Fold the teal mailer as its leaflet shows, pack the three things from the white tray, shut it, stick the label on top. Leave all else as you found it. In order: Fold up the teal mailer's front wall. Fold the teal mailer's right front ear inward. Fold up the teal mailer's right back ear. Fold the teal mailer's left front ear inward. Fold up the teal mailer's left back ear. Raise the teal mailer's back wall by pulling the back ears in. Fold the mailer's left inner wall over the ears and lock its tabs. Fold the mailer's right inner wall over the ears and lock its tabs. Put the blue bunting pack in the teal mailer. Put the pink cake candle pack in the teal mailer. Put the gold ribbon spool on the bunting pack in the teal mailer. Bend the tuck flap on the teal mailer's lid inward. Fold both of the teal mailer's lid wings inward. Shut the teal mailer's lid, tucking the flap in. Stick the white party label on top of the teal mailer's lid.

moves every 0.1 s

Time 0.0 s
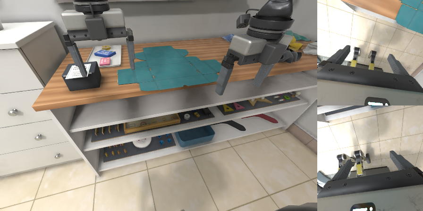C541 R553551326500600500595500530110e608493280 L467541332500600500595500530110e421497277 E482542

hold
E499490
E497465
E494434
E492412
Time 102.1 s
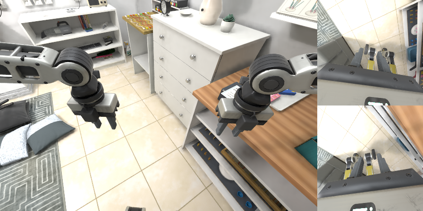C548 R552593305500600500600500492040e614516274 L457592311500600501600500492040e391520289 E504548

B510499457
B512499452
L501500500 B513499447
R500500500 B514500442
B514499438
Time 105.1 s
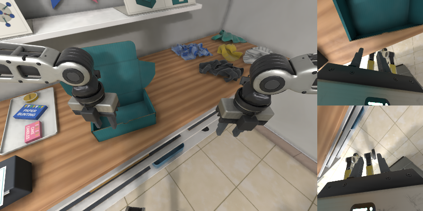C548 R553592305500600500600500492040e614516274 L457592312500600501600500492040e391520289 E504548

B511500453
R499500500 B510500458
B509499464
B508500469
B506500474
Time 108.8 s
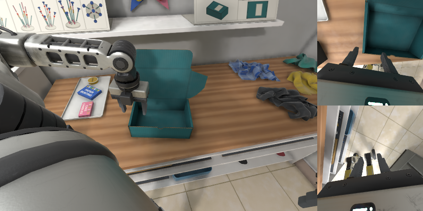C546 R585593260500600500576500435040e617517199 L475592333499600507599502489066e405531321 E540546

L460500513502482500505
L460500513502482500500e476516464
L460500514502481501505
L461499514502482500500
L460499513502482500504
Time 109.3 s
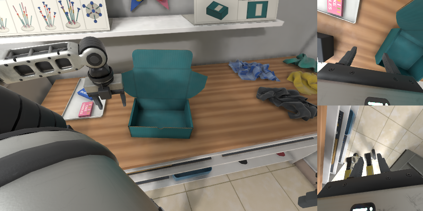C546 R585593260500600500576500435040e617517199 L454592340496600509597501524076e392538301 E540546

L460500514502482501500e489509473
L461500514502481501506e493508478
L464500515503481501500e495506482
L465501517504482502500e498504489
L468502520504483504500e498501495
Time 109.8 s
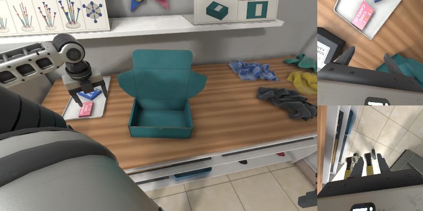C546 R585593260500600500576500435040e617517199 L433592348491599512583501556086e388542290 E540546

L471503522504483505500e500499502
L475504523505483505500e503497509
L478504524506483506500e503496511
L479504525506484507500e505497515
L480505526506484507500
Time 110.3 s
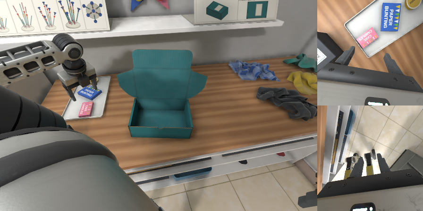C546 R585593260500600500576500435040e617517199 L419595361477596516561502579086e389541294 E540546

L480505527506484507500
L480508527505484507500
L483518531504488505500
L486528536503493503500
L489532537
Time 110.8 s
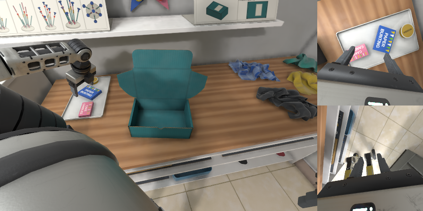C546 R585593260500600500576500435040e617517199 L409603377463592516540500592086e395536308 E540546

L493531535
L495522529500500500500
L497513521
L499507512
L500504506
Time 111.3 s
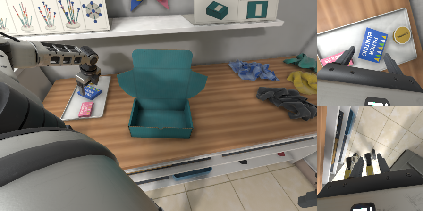C546 R585593260500600500576500435040e617517199 L406613391462591515539501592086e405532321 E540546

L500501503
hold
hold
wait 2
L494508504500504500506
L488516507500506500500
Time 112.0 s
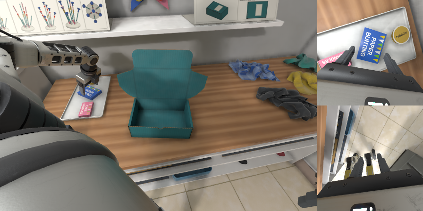C546 R585593260500600500576500435040e617517199 L406615393463591517541500591092e406532322 E540546

L487521507500504500500e508504506
L490521505e509505507
L495513503e506503505
Le502500501
hold
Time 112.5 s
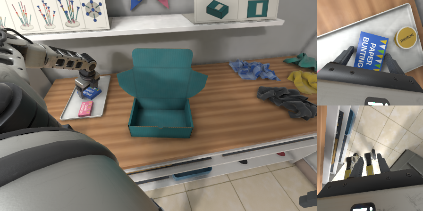C546 R585592260500600500576500435040e617517198 L401622395464591518544500590092e409533325 E540546

L500500500500501500497
L500500500500501500496
L500500500500500500500
L500500500500499500497
hold
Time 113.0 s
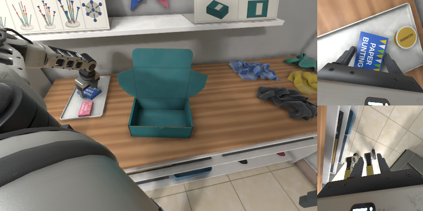C546 R585592260500600500576500435040e617517198 L401622395464591518545500589085e409533325 E540546

L500500500500500500497
hold
L500500500500500500497
hold
L500500500500500500497
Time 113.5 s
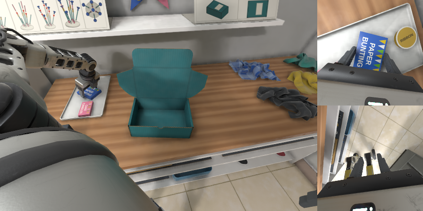C546 R585592260500600500576500435040e617517198 L401622395464591518545500590079e409533325 E540546

hold
hold
L501498499
L504491498
L507482496
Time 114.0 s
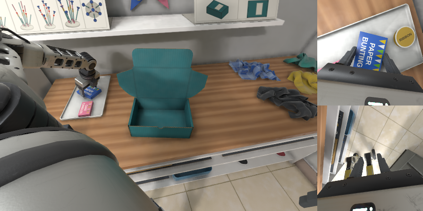C546 R585592260500600500576500435040e617517198 L403619394464591518545500589077e408533324 E540546

L510475489
L511472480e478498478
Re500499501 L510469470e475498470
L509467462
L509466459499503499500
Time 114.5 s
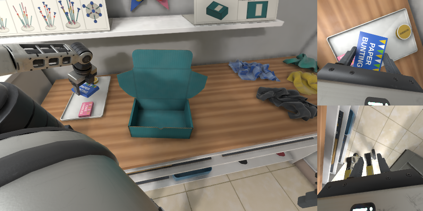C546 R585593260500600500576500435040e617517199 L408603379464591519545500589077e396533310 E540546

L513467461498506498500
L518478464495510496500
L522489468493515494500
L524495470493517493500
L524496470493517492500
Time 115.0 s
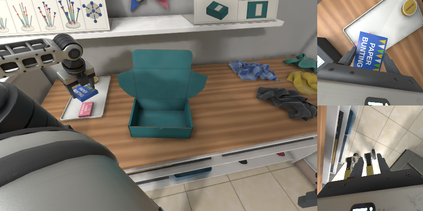C546 R585593260500600500576500435040e617517199 L419594361477596518565502576077e389534295 E540546

L526497471493517493500e495504485
L529497473494517494500e497505490
L536499477497518495500e500502498
L543500482499519497500e502500507
L550503487502519499500
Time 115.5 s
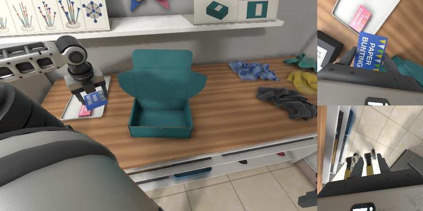C546 R585593260500600500576500435040e617518199 L438594349491598517587499549077e388536292 E540546

L554505493505518500500
L555506496506516501500
L555506497506516502500
L556506498507516502500
L556506498507516501500
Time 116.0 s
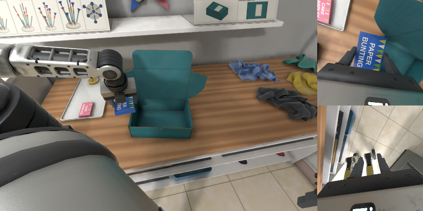C546 R585594260500600500576500435040e617517199 L468597347495595531598498520077e399532314 E540546

L555506498507516501500
L552505498506515502500
L540504498505511501500
L526502499503507500500
L514501500502504500500
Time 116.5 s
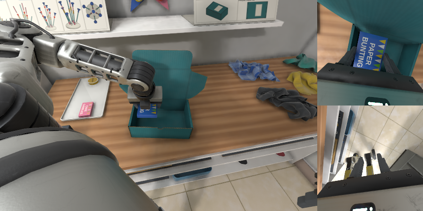C546 R585594260500600500576500435040e617517199 L489599346501592540600500499077e419531332 E540546

L508500500501503500500
hold
hold
L500500500
hold
L500502500
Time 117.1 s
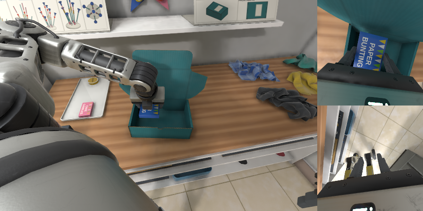C546 R585594260500600500576500435040e617517199 L491599346501592540600500497077e421532333 E540546

L500510501
L500520501500501500500
L500532501
L500539501500501500500e512508506
L500537500
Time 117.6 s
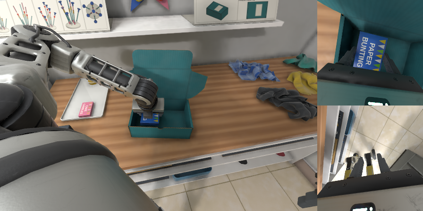C546 R585593260500600500576500435040e617517199 L491614347502592540600500496077e424534335 E540546

L501530500
L500522499
L500515500500500500514
L500508500
hold
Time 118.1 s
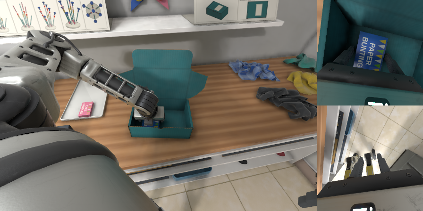C546 R585593260500600500576500435040e617517199 L491623347502591540600500496091e428538337 E540546

hold
hold
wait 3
L500489500
L500477500
L500464501
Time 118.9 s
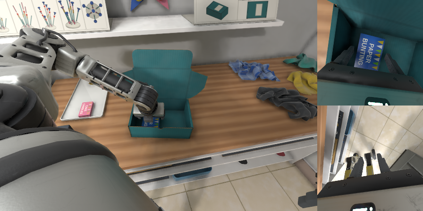C546 R585593260500600500576500435040e617517199 L491616347502591540600500496091e426536336 E540546

L498456501
L487456500498499500500
L474463501496499500492
L460477502494498500500
L451490503492497500489
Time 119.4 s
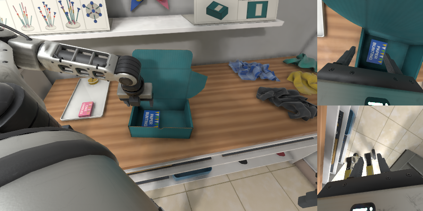C546 R585593260500600500576500435040e617517199 L478598347501594534600499498077e409531325 E540546

L447496503491497500500
L446497503491497501495e464507452
L446497503491497501500e470508454
L447497502491497500491e478506458
L446496502491497500500e483506461
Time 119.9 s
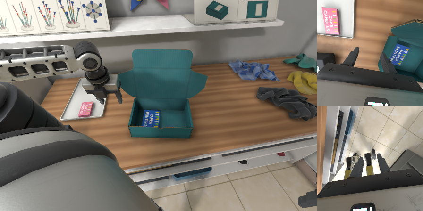C546 R585593260500600500576500435040e617517199 L449596349500598517600499504063e391534300 E540546

L446496502492497500500
L446498501495496501500
L446501499499495502500
L448505498504494502500e492504461
L451510500508493501500e495506462
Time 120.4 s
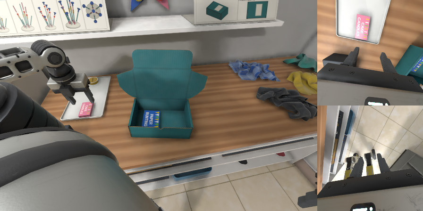C546 R585593260500600500576500435040e617517199 L420596348498599515599500513063e385536280 E540546

L464518511507495501500e499507484
L479524523
L491522524501499501500
L496515517
L498508510501500500500
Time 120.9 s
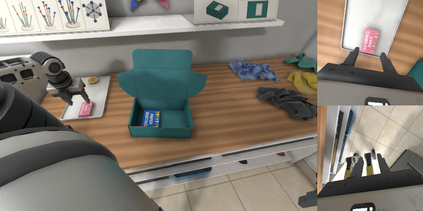C546 R585593260500600500576500435040e617517199 L411606358497598520599500517063e385538281 E540546

L499504506
L500502503
hold
L500500500
hold
L500501500500500500503
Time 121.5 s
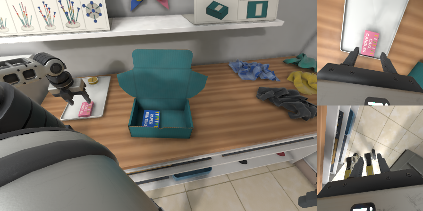C546 R585593260500600500576500435040e617517199 L411607359497598520599500516064e385538283 E540546

L499509502
L498519505
L498525507
L498526507e503504511
L498525506e503505510
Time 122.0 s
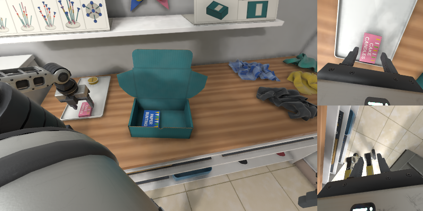C546 R585593260500600500576500435040e617517199 L410618362497598520599500517066e387539287 E540546

L499521505e503503510
L499513503
hold
hold
L500499500500500500497
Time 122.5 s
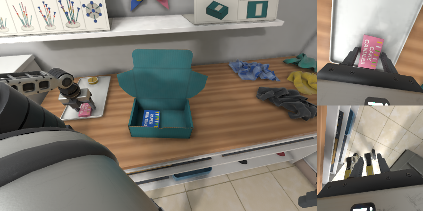C546 R585593260500600500576500435040e617517199 L410623363497598520599500517064e388540290 E540546

L500500500500500500496
L500500500
L500500500500500500497
hold
L500500500500500500497
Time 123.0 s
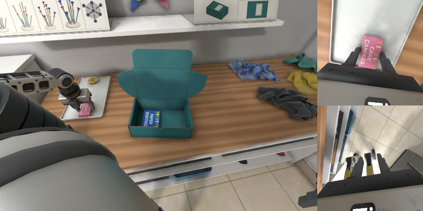C546 R585593260500600500576500435040e617517199 L410623363497598520599500517056e388539290 E540546

hold
L500500500500500500497
hold
L500500500500500500497
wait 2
L500498500
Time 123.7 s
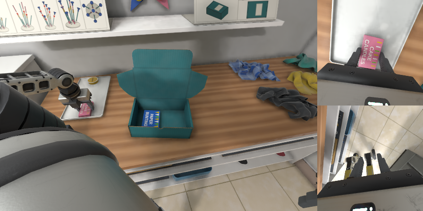C546 R585593260500600500576500435040e617517199 L410623363497598520599500517051e388539290 E540546

L501490498
L501481496
L501475494
L501471493e497499487
L502469488e496500481
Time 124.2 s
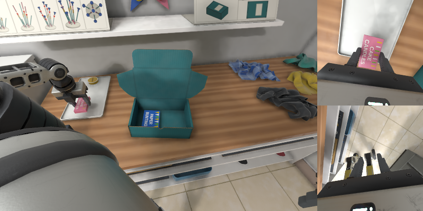C546 R585593260500600500576500435040e617517199 L410611360497598521599500516051e386539285 E540546

L505468482e496497479
L510467474499501500500e496496476
L518469471497502500500e497495481
L533477481494504499500e500495505
L547487494491506499500e504496532
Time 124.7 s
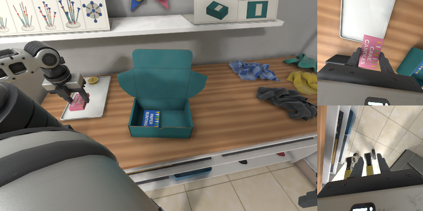C546 R585593260500600500576500435040e617517199 L421595349498599515599500512051e385536277 E540546

L554495501492506499500e508497544
L556499502495505499500e511495545
L555501500498504500500e513495543
L554503498501503500500e516497540
L554503498503502499500
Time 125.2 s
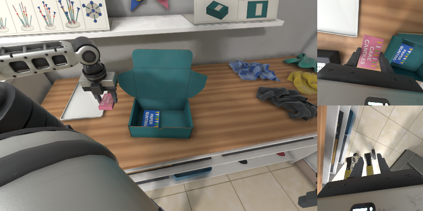C546 R585593260500600500576500435040e617517199 L451596348499599510600500504051e391535300 E540546

L554503498503502499500
L554504497502502500500
L554503497503502500500
L554503497503502499500
L554503497502502499500
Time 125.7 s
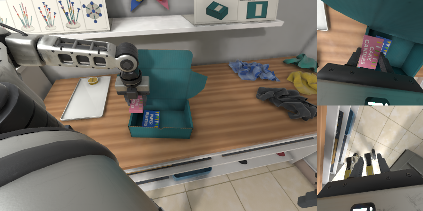C546 R585593260500600500576500435040e617517199 L480598347500599515600500501051e408531324 E540546

L554503498502503500500
L554503497503503500500
L554503497503502499500e554496526
L550503497502502499500e550496520
L538502498502502499500e539499512
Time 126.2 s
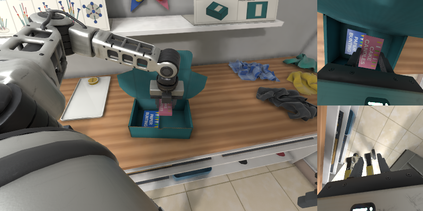C546 R585593260500600500576500435040e617517199 L508599345501598519600500496051e436529340 E540546

L524501499e524501507
Re500496500 L513500500e514499503
L507500500
L503501500
hold
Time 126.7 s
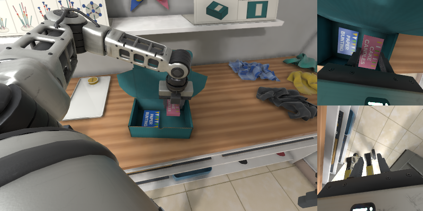C546 R585593260500600500576500435040e617517199 L514600345501598520600500496051e444528342 E540546

hold
hold
L500510499
L500521499
L500532499501499500500
L499538499
